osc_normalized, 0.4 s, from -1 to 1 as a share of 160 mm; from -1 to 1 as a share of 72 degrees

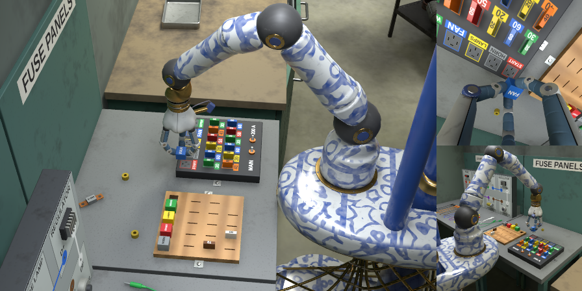R 506 -14 90, -1 1 -100, -12 99 1, 20, tips 0 -13 144, 19 9 145, -18 8 145. Base. Camera 181 1155 1212, 14 -72 -68, -98 -20 1

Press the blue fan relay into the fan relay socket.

[0.022, -0.555, -0.003, 0.000, 0.000, 0.000, 0.93, 0.000, -0.007, 0.004, -0.001, 0.007, 0.001, 0.003, 0.008, -0.005, 0.000, 0.000, 0.000]
